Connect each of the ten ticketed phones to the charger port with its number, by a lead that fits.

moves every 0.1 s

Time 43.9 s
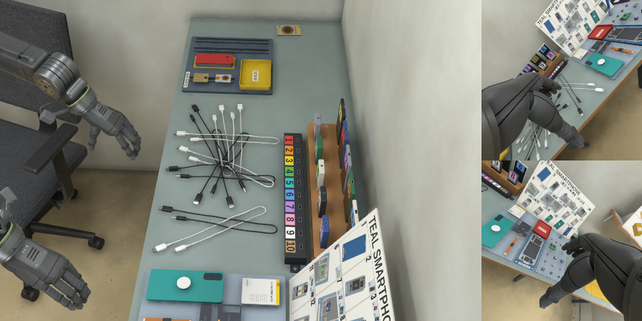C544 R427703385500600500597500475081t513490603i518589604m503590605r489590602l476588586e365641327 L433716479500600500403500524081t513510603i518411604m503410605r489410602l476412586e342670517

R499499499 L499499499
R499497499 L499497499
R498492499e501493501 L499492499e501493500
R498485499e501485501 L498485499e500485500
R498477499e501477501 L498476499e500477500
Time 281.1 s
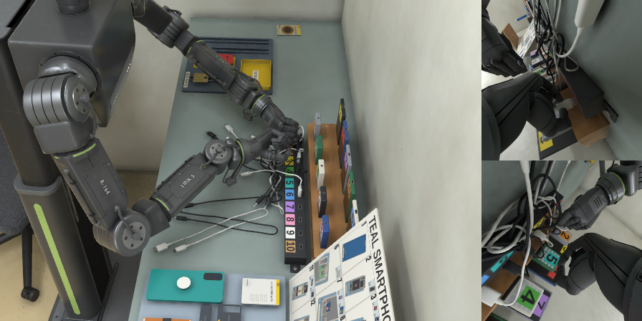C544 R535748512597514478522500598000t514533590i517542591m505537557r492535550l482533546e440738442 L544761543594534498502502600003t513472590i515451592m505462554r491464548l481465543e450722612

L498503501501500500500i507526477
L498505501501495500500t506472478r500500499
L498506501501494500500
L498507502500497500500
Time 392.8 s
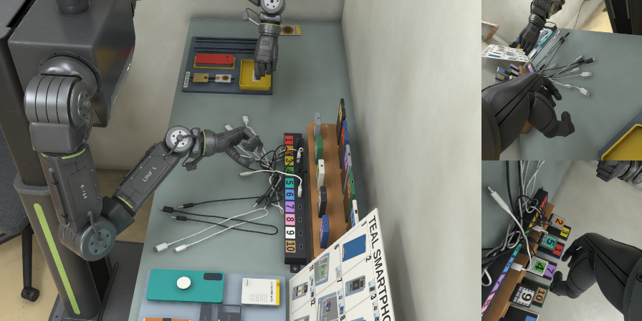C544 R514742502585532457549487586012t514522591i514557592m505536562r492535554l482533550e421741442 L517745587501600501521499598014t514479591i514442591m506463563r492466555l482467550e461673633

Re559479460
Rr500499501e560474465
Re560470471
Re559467477
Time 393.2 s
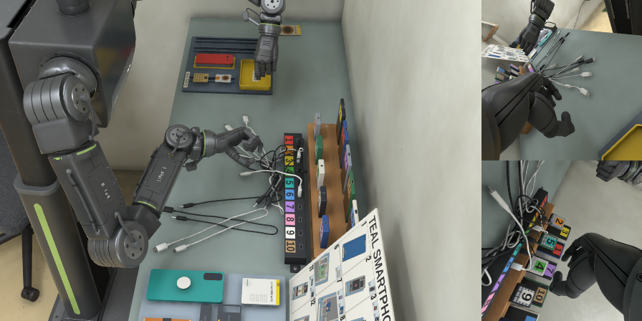C544 R514742501585531457549487586012t514522591i514557592m505537563r492534556l482533550e440734430 L517745587501600501521499598014t514479591i514442591m506463563r492466555l482467550e461673633

Re558464484 L499499499
Re557462489
R501498503504500503500t500499500i500501500e548467497 L499498505500498498500
R503496511511501506500 L499497515498494493500
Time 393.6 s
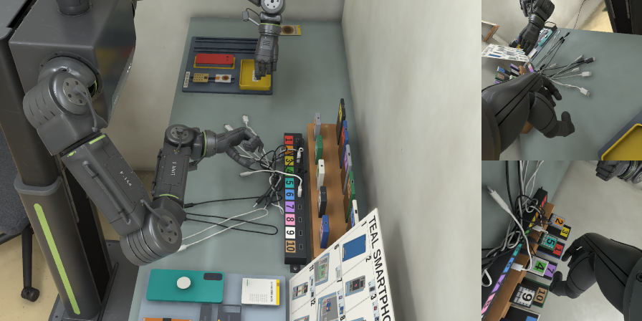C544 R515742502584533458549486586013t514522591i514557592m505537563r492534556l482533550e459722425 L517745588501600501520499598014t514479591i514442591m506463563r492466555l482467550e460673634

R504494521517501510500e518493513 L498497520497492491500
R504493527521501512500e510502517
R504494529522501513500e508504519 L498498508
R504496530522501513500 L500499501500499499500
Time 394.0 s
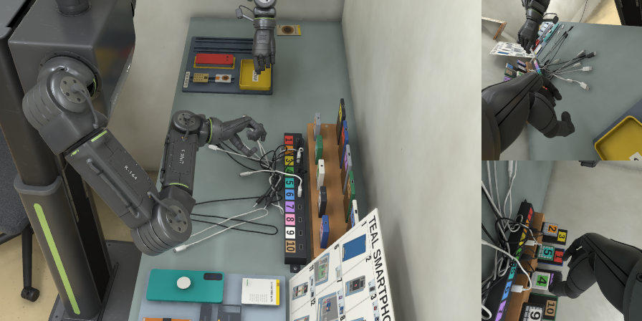C544 R516741511578553466553474581013t514521591i514558592m505537563r492534556l482533550e464721430 L517744593509600499513500599014t514479591i514442591m506463563r492466555l482467550e454672636

R504497530521501514500
R503498531521501514500
R501498532520502515500
R500499532520502515500
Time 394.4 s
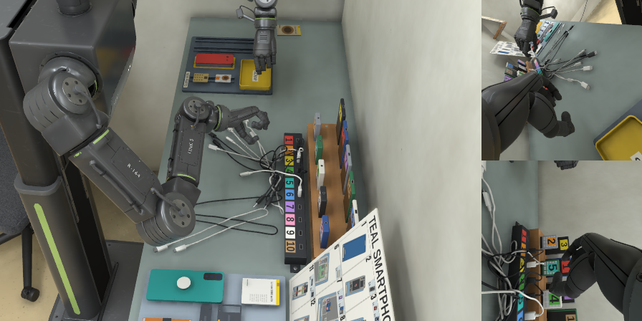C544 R517741521567571479560466572013t514521591i514558592m505537563r492534556l482533550e464724438 L517744593509600499513500599014t514479591i514442591m506463563r492466555l482467550e454672636

R499500532520503516500
R499502532519503516500e501506526
R499503532519504517500e501505527 L499499499
R497504532518504517500
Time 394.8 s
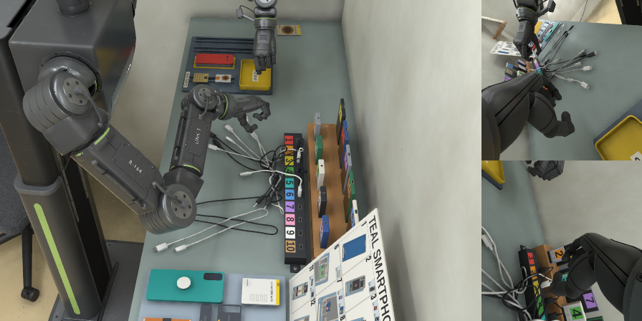C544 R516742533551586493569463562013t514521591i514558592m505537563r492534556l482533550e464726446 L517744593509600499513500599014t514479591i514442591m506463563r492466555l482467550e454672636

R496505532517504518500
R495506532516505519500
R494508531515506519500
R493510530514507520500
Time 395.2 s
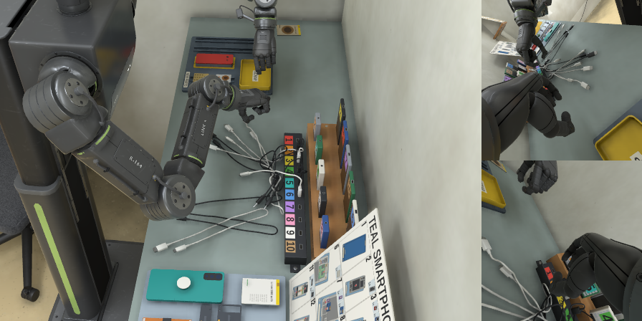C544 R514745544532595507580470552013t514521591i514558592m505537563r492534556l482533550e463728456 L517744593509600499513500599014t514479591i514442591m506463563r492466555l482467550e454672636

R493511529513507520500e499501527
R492513527512508520500e507494523
R492514526511509520500e514489519
R492516524509510521500e517486517
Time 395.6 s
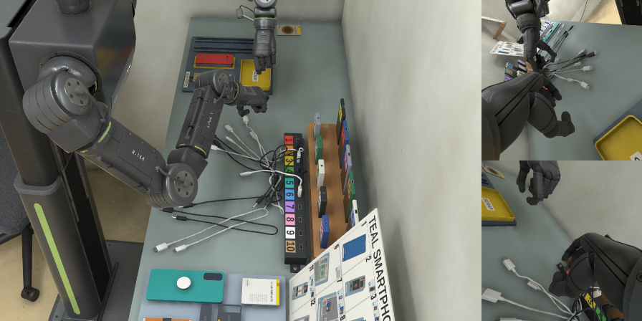C544 R511750554510598518590483540013t514521591i514558592m505537563r492534556l482533550e464728464 L517744593509600499513500599014t514479591i514442591m506463563r492466555l482467550e454672636

R492518522508512521500e517485517
R492521519506513521500e515484517
R492523517505514520500e513485518
R493527514503514520500e512485518
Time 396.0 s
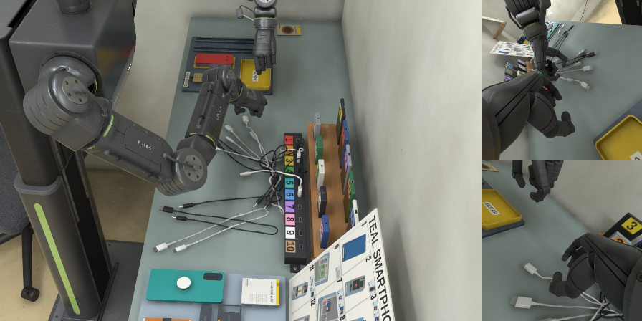C544 R508757561490596524596503526013t514521591i514558592m505537563r492534556l482533550e469723470 L517744593509600499513500599014t514479591i514442591m506463563r492466555l482467550e454672636

R494529511502514518500e510487517
R496528508501513515500e508488516
R497523505500510511500e505492513
R498513502500506506500e503495508
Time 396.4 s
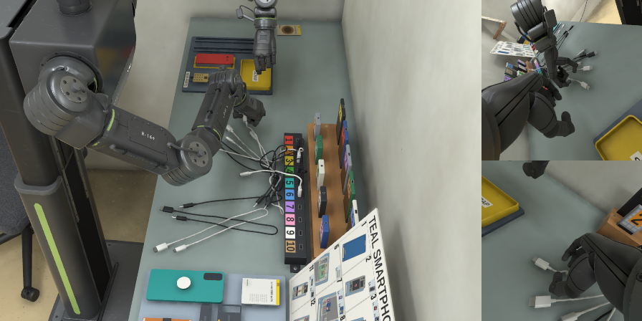C544 R507766564478593527597520513013t514521591i514558592m505537563r492534556l482533550e472719475 L517744593509600499513500599014t514479591i514442591m506463563r492466555l482467550e454672636

R498505500
hold
hold
hold
R498502506i500499500e503494508
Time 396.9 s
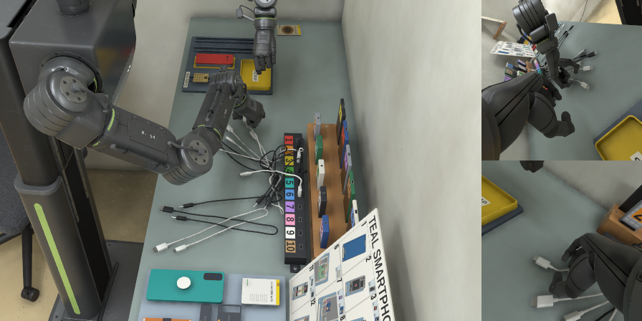C544 R506767564477593528597521511013t514521591i514558592m505537563r492534556l482533550e472719475 L517744593509600499513500599014t514479591i514442591m506463563r492466555l482467550e454672636

R497505512500500501500e505489514
R498505512e509484513
R498503507e512483508
R499502504t500501500e511485505
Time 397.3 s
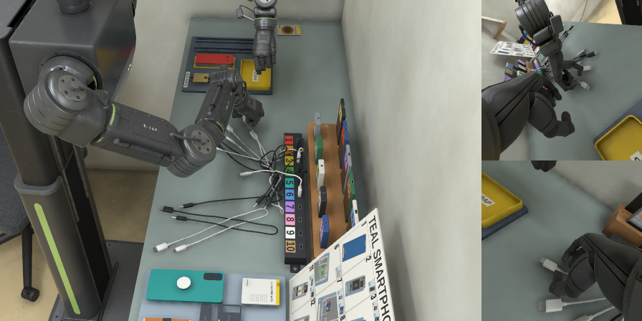C544 R506769567476593528597522511013t514521591i514557592m505537563r492534556l482533550e474715478 L517744593509600499513500599014t514479591i514442591m506463563r492466555l482467550e454672636

R498506506e503493509
R498511509500499501500e495499514
R497513508
R498513505
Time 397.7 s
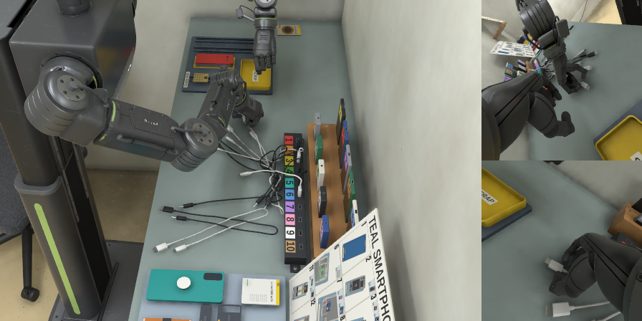C544 R506772570475593528597523512012t514522591i514557592m505537563r492534556l482533550e474714482 L517744593509600499513500599014t514479591i514442591m506463563r492466555l482467550e454672636

R498510501
R499508499e500498504
hold
hold
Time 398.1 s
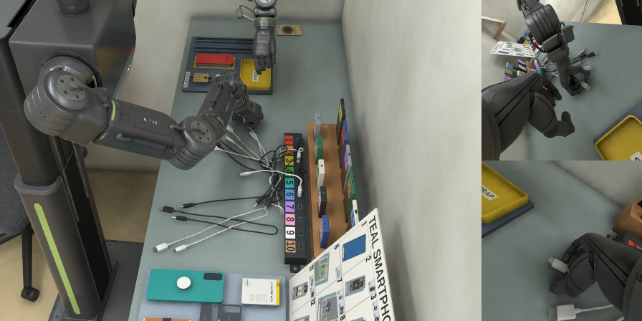C544 R506774571475593528597522512012t514522591i515556591m505537563r492534556l482533550e474713483 L517744593509600499513500599014t514479591i514442591m506463563r492466555l482467550e454672636

hold
Rt500503500i500497501
Rt500505500i500496501
hold
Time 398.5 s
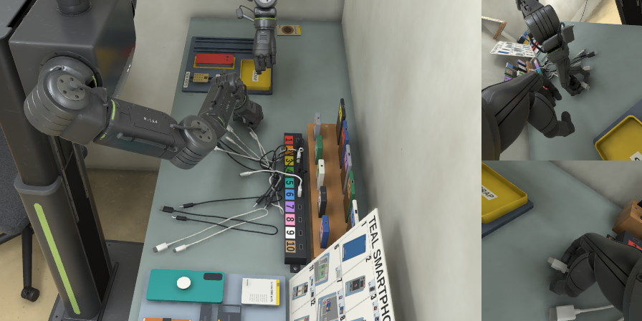C544 R506774571475593528597522512008t514524591i515553591m505537563r492534556l482533550e474713483 L517744593509600499513500599014t514479591i514442591m506463563r492466555l482467550e454672636

Rt500503500i500496501
Rt500502500i500496501
Rt500500499i500498501
Ri500499499m500500499r500500499l500500499
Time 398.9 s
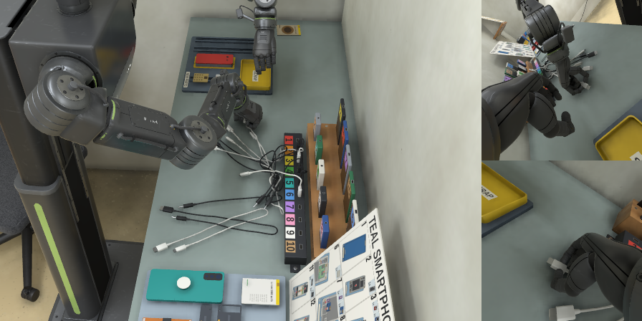C544 R506774570475593528597522512005t514526591i515551592m505537563r492534556l482533550e474713483 L517744593509600499513500599014t514479591i514442591m506463563r492466555l482467550e454672636

Rt500502498i500498498m500500497r500500497l501500498
R497502499500500500500
R497502499500500498500t501504499i501496500m500500497l501500498
R497502498501500495500m500500497r500500498l500500498e495507498
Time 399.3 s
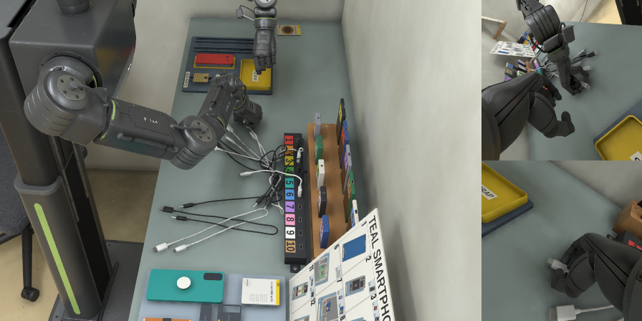C544 R506774571476593528597521512004t514527590i515550591m506537560r492533553l483533548e474713483 L517744593509600499513500599014t514479591i514442591m506463563r492466555l482467550e454672636

R497502498501500494500r500500498l500500498
R497502498501500493500i500496499m500500497r500500498l500500498e491512497
R497502498501500493500r500500498l500500498
R497502498501500492500m500500497l500501498e490512498
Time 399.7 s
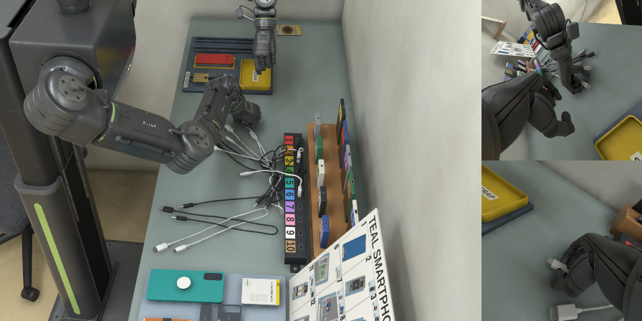C544 R506775570483594529598514513004t515527590i515550591m506537556r492533551l482533546e472716481 L517744593509600499513500599014t514479591i514442591m506463563r492466555l482467550e454672636

R498502498501500492500
R498502498501500493500m500501498r500501499e490511499
hold
hold
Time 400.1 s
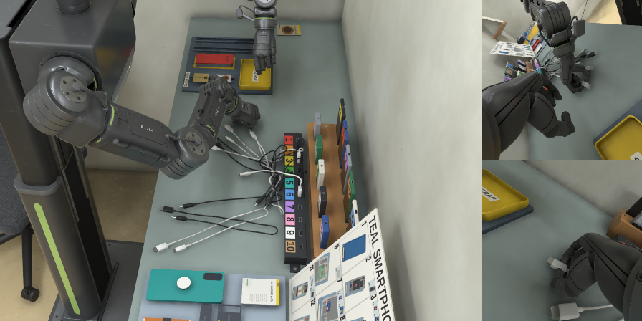C544 R506775570490595530599506513004t515527590i515549591m506537554r492534549l482534544e470719480 L517744593509600499513500599014t514479591i514442591m506463563r492466555l482467550e454672636

hold
R499501498r499501499l500501499
hold
hold
R499497497t500505498i501495498
